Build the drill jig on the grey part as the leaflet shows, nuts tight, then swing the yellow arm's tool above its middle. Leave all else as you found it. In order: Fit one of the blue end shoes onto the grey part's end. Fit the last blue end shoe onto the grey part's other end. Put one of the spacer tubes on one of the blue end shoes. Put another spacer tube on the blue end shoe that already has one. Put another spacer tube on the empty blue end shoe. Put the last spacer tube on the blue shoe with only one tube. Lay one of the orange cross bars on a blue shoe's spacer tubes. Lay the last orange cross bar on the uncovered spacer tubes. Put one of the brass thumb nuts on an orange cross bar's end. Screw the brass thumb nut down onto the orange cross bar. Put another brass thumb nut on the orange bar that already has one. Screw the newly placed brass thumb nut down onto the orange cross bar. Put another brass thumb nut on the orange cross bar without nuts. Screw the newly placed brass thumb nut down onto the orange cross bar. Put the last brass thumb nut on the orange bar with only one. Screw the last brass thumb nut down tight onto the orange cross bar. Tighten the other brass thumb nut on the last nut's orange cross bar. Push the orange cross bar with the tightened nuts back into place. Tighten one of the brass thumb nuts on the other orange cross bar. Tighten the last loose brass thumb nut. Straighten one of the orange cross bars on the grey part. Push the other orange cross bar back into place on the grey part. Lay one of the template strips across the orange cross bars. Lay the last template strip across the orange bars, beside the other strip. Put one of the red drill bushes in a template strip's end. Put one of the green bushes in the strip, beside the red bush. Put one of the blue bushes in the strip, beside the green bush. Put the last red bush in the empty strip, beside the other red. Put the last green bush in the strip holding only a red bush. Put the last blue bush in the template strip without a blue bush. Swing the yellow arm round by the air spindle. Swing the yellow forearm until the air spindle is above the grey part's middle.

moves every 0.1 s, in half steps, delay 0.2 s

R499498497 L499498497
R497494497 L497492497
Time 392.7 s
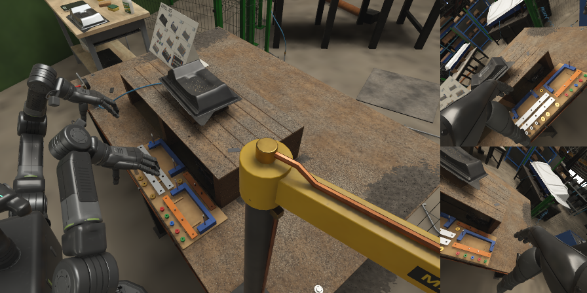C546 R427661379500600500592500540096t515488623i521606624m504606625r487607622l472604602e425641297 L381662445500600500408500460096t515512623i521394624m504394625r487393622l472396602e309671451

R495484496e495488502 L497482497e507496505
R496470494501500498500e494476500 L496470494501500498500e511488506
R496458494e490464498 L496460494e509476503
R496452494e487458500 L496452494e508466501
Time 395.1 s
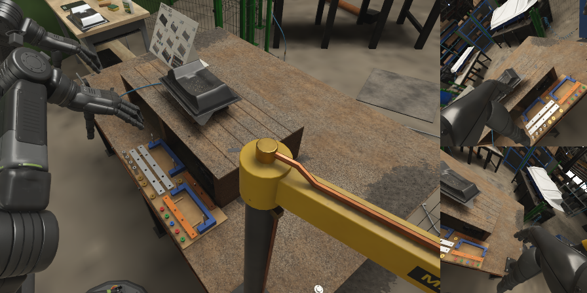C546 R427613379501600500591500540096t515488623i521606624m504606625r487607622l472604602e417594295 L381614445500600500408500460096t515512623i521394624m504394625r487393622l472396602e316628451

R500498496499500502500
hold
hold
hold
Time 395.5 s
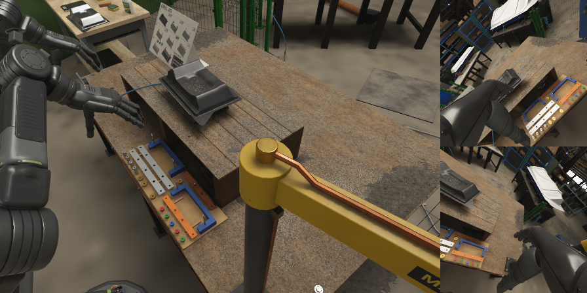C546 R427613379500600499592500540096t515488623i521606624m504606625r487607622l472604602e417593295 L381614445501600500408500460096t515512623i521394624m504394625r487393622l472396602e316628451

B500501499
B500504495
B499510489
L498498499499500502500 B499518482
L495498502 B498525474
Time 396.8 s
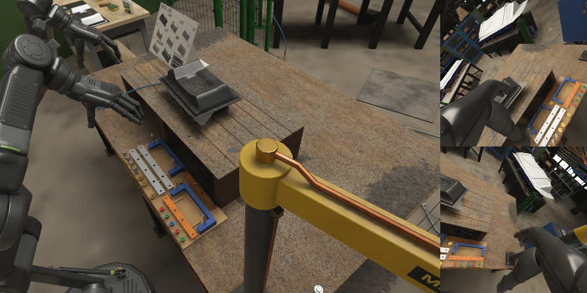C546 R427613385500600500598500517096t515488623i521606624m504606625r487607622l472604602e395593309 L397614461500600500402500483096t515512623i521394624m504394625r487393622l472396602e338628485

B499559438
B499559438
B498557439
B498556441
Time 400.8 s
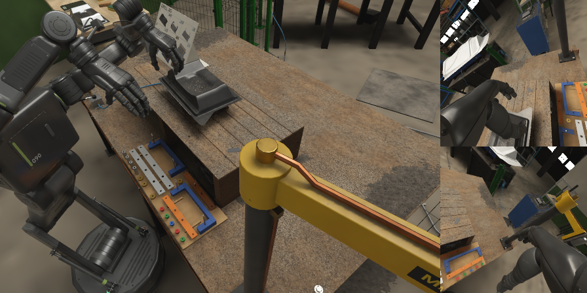C546 R431613399499600500594500466096t515488623i521606624m504606625r487607622l472604602e367593346 L446635469500600500405500533056t515490624i524421625m506417625r490460566l479461560e398635533

L507598458498494499500t500498500m500504500
L508602456500494500500t500501500i500501500m500501500
L506600455500492500500t500493499i499504500m500506499r500500499l500500499
L506598455500490500500t500499500i500501500m501500500r501500500l501500500
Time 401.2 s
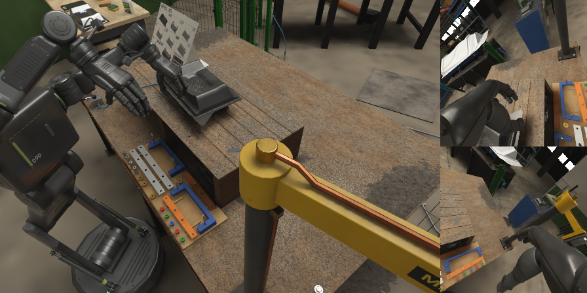C546 R431613399499600500594500466096t515488623i521606624m504606625r487607622l472604602e367593346 L448656460500600500404500530040t515481624i524427625m506426625r490460566l479461560e398641533

L506598455500488500500t500499500m501500500
L505598453501484498500i500498500
L504598450499478497500i500499500
L501598447499472497500r499500500
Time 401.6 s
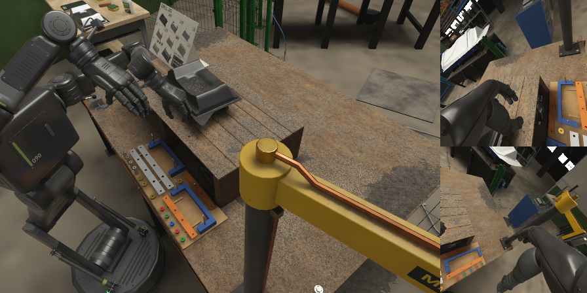C546 R431613399499600500594500466096t515488623i521606624m504606625r487607622l472604602e367593346 L450676452499600500403499522036t515479624i524428625m507427625r491460566l479461560e403647529

L497596445500468500500
L494594447500466500500e547540432
L494594449501468498500e542540434
L495596451501468498500
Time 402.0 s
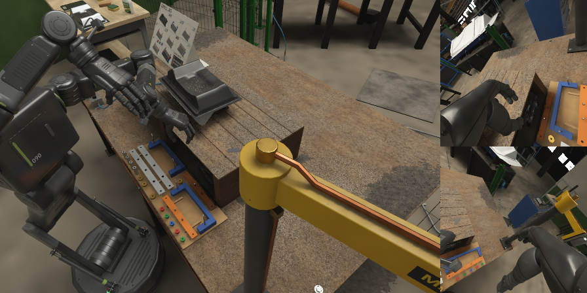C546 R432613399499600500594500466096t515488623i521606624m504606625r487607622l472604602e367593346 L451697441499600500400499503037t515479624i524427625m507427625r490460566l479461560e412655518

L497600452500470500500
L502598454500470500500
L510600457500468500500
L517598461501466498500e511556425
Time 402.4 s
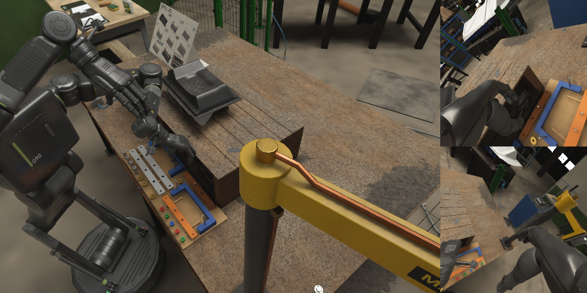C546 R431613399499600500594500466096t515488623i521606624m504606625r487607622l472604602e367593346 L450717431500600500402500481037t515479624i524427625m507427625r490460566l479461560e418666503

L524598464501464498500e507552424
L530598466501464498500e502552422
L533598470500466500500e494554425
L530592477501472498500e491548433
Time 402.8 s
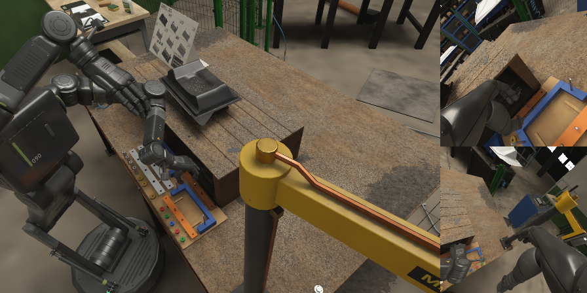C546 R432613399499600500594500466096t515488623i521606624m504606625r487607622l472604602e367593346 L455738424500600500409500458037t515479624i524427625m507427625r490460566l479461560e420677488

L520576486501480498500e488536451
L509552493499490497500
L503522497
hold
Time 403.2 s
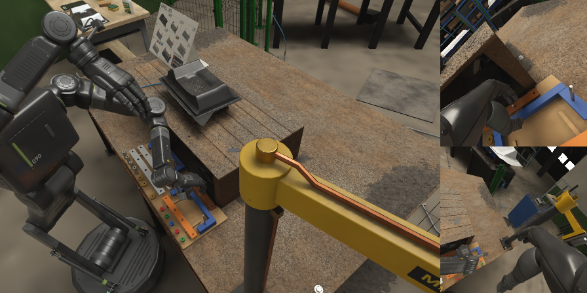C546 R432613399499600500594500466096t515488623i521606624m504606625r487607622l472604602e367593346 L460756419500600501418500442037t515479624i524427625m507427625r490460566l479461560e418685477

L498496499500500500500
L498496499
hold
L500508500
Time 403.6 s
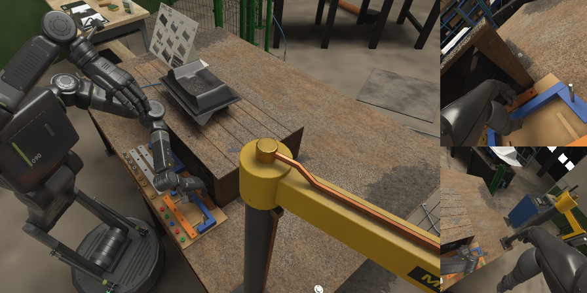C546 R431613399499600500594500466096t515488623i521606624m504606625r487607622l472604602e367593346 L460757419500600500419500442037t515479624i524427625m507427625r490460566l479461560e417685477

L499522502500498500500
L499532504
L499532502
L497522501
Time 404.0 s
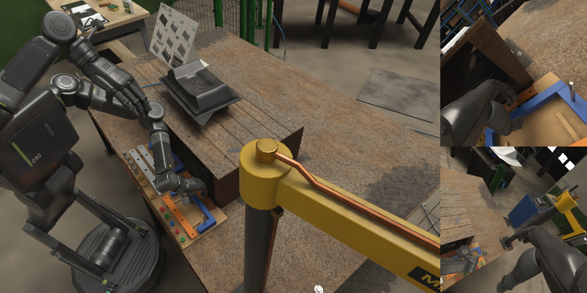C546 R432613399499600500594500466096t515488623i521606624m504606625r487607622l472604602e367593346 L461761420500600500419500441037t515479624i524427625m507427625r490460566l479461560e416687476

hold
hold
L498498499
hold
Lt500496500i500504500m500504500
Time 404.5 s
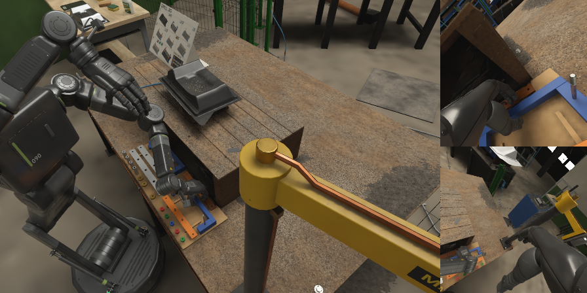C546 R431613399499600500594500466096t515488623i521606624m504606625r487607622l472604602e367593346 L461765420500600500419500441037t515479624i524427625m507427625r490460566l479461560e416689475

Lt500495500i500505500m500505500
Li500505500m500505500
Lt500496500i500505500m500505500
Lt500496500i500505500m500505500
Lt500496500i500505500m500505500
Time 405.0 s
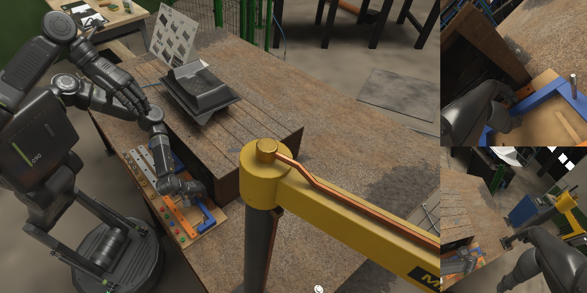C546 R431613399499600500594500466096t515488623i521606624m504606625r487607622l472604602e367593346 L461765420500600500419500441026t515474624i524433625m507433625r490460566l479461560e416689475

Lt500496500i500505500m500505500
Lt500496500i500505500m500505500
Lt500501500i500505500m500505500
Lt500497499i500502499m499501499
